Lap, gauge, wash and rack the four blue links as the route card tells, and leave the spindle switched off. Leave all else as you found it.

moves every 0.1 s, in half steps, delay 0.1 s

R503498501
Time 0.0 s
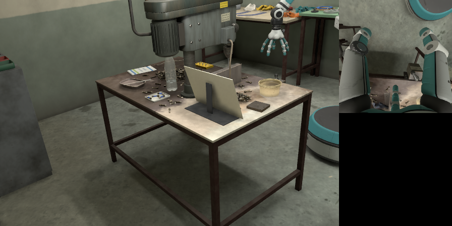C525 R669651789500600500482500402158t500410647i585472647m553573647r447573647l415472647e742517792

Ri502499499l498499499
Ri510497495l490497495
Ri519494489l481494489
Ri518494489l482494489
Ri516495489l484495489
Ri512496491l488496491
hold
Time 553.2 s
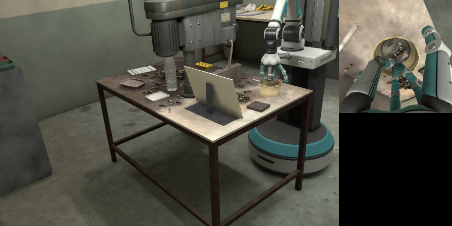C525 R628658675500600500417500444006t500489646i589471645m506509646r493509646l411471645e673534742

hold
hold
hold
hold
hold
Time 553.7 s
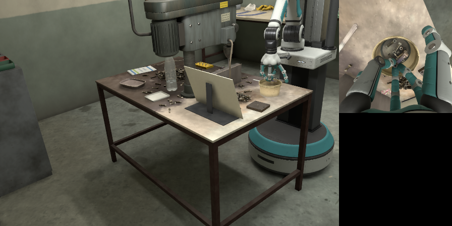C525 R628658675500600500417500444006t500489646i589471645m506509646r493509646l411471645e673534742

hold
hold
hold
hold
hold
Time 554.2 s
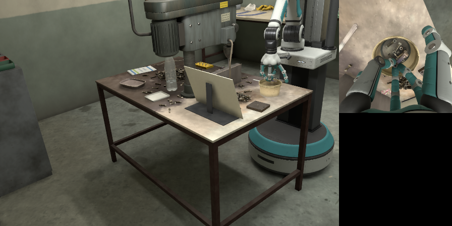C525 R628658675500600500417500444006t500489646i589471645m506509646r493509646l411471645e673534742

hold
hold
hold
hold
hold
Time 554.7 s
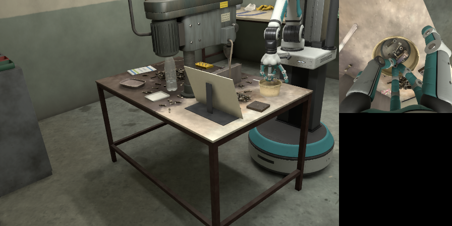C525 R628658675500600500417500444006t500489646i589471645m506509646r493509646l411471645e673534742

hold
hold
hold
hold
hold
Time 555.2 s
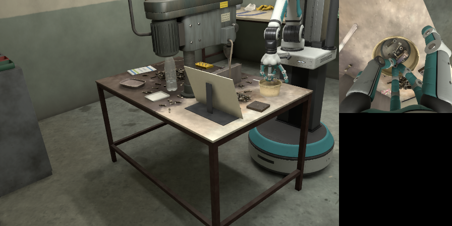C525 R628658675500600500417500444006t500489646i589471645m506509646r493509646l411471645e673534742

R503498503500482500500
R505502502504464499500
R509516508516462490500
R508532512528468484500
R507542515533480480500
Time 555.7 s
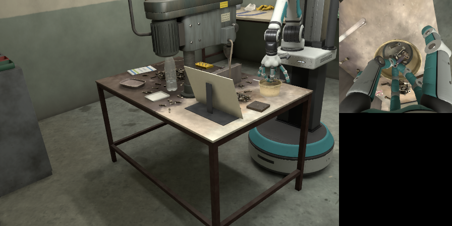C525 R629660676503600505430506429006t500489646i589471645m506509646r493509646l411471645e671535739

R507546515536494481500
R505544513531500485500
R504538511522500490500
R501532510515500493500
R501526508509500497500
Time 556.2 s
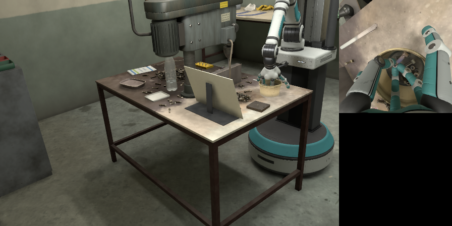C525 R631672680516592536440538430006t500489646i589471645m506509646r493509646l411471645e662546723

R501518504504500499500
R503508501501500497500
R503506503502496499500
R501504504504492501500
R503504503502498499500
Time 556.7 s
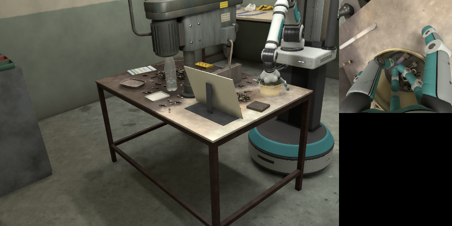C525 R631675680517590539442541430006t500489646i589471645m506509646r493508646l411471645e659549719

R503504501499506498500
R504504501497510499500
R504504501498512501500
R503504503500504500500
R499504504503492501500
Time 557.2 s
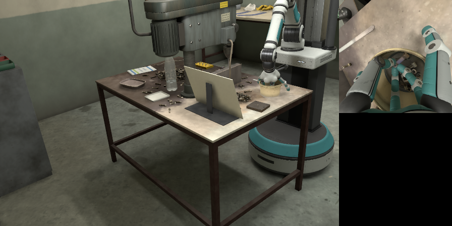C525 R632676680520591537438541433006t500489646i589471645m506509646r493508646l411471645e659549719

R498504507505488502500
R500504506504490501500
R501504504502498499500
R503504503500506500500
R505504502497510499500
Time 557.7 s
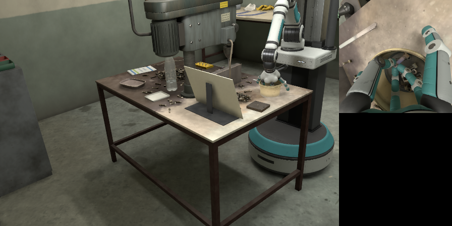C525 R631676680518590539442542430006t500489646i589471645m506509646r493509646l411471645e659549719

R504504501497512499500
R503504503500504500500
R499504504503494501500
R500502506504488501500
R500502506504488501500
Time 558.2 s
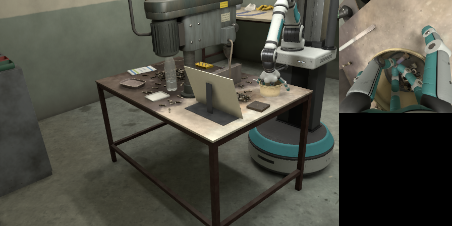C525 R631676680519591538441541431006t500489646i589471645m506509646r493509646l411471645e659549719

R501504504503498501500
R503504503500508500500
R504504501497512499500
R504504501497510499500
R501504504500502500500
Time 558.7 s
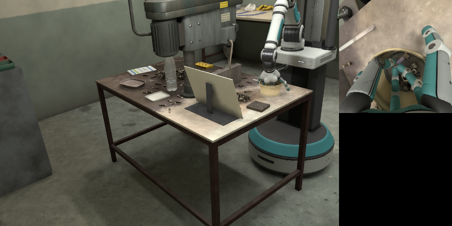C525 R631676680520591537439541432006t500489646i589471645m506509646r493509646l411471645e659549719

R499504504503494501500
R500502506504488501500
R500502506504488501500
R501504504502498499500
R503504503499508498500
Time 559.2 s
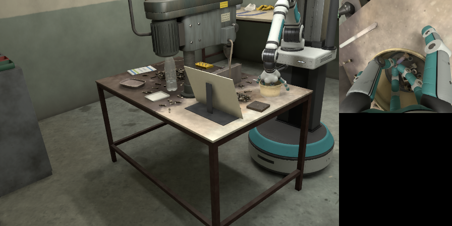C525 R631675680517590539443542429006t500489646i589471645m506509646r493509646l411471645e660549719

R505504502497512499500
R504504501497512499500
R501504504500502500500
R499502504503492501500
R500502506504488501500
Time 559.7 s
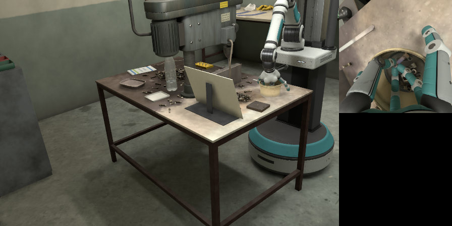C525 R631676680519591537439541432006t500489646i589471645m505510646r493509646l411471645e659549719

R498502507504490501500
R501504504502498499500
R503504503499506498500
R504504501497512499500
R504504501497512499500
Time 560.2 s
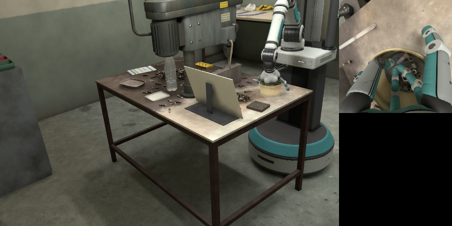C525 R631676680518590539441541430006t500489646i589471645m505510646r493509646l411471645e659549719

R503502503500502500500
R500502506503494501500
R500502506504490501500
R498502507504488501500
R501504504502496499500
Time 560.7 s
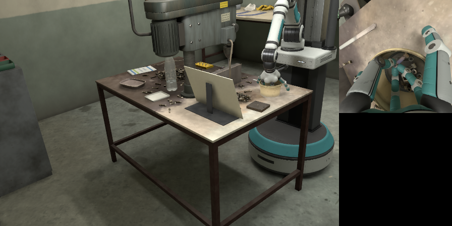C525 R631675680517590539442542430006t500489646i589471645m505510646r493509646l411471645e659549719

R505504502499508498500
R504504501497512499500
R504504501497510499500
R501502504500502500500
R500502506503494501500
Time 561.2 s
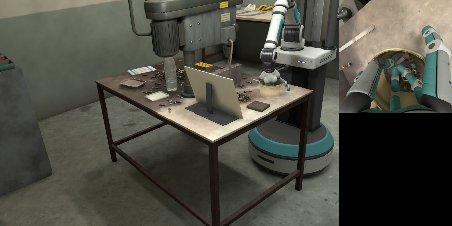C525 R631676679520591537439541432006t500489646i589471645m505510646r493509646l411471645e659549719

R500502506504490501500
R498502507504490501500
R501504504502498499500
R505504502499506498500
R504504501497510499500
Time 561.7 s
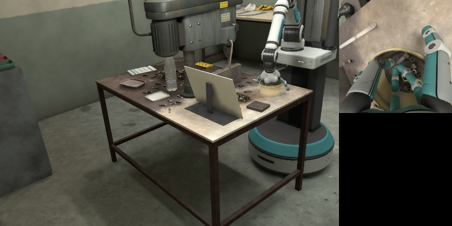C525 R631676680518590539442542430006t500489646i589471645m505510646r493509646l411471645e659549719

R504504501497510499500
R501502504500502500500
R499502504503494501500
R500502506504490501500
R498502507504490501500
